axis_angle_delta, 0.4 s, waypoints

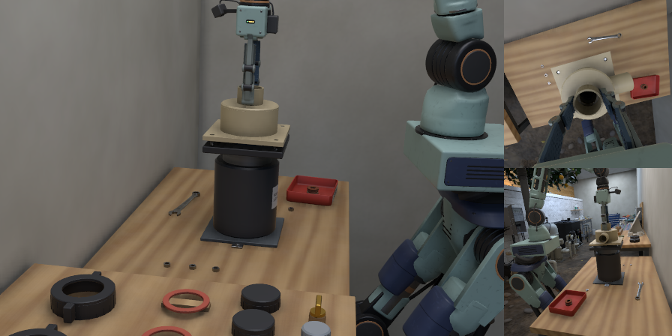R 459 -57 321, 0 0 -100, -17 -99 0, 56. Camera 507 1360 571, -4 -96 -28, -100 3 4

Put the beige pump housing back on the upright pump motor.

position: 0.0 0.0 -1.1; rotation: -0.98 0.05 0.19 0.1; gripper: 4.7
